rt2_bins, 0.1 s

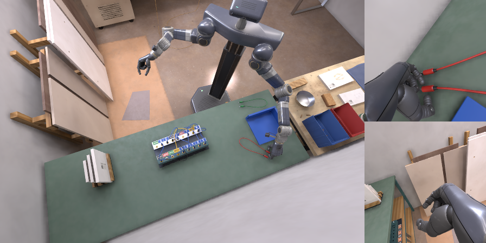R 557 -434 1173, 73 23 -64, 29 -96 0, 14, tips 15 26 124, 15 67 126, 7 43 74, -10 40 66, -21 39 59. L 502 623 858, 0 0 -100, -90 -43 0, 14, tips 18 -27 106, 17 -68 108, 7 -43 74, -10 -40 66, -22 -39 59. Base. Camera 1038 146 2131, -31 -17 -94, -51 86 1

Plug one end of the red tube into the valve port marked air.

0 128 128 128 128 128 128 216 128 128 128 128 128 128 128 128 128 128 128 128 128 128 128 129 127 127 128 128 121 220 128 126 128 128 130 128 128 128 128 128 128 128 128 128 128 128 128 128
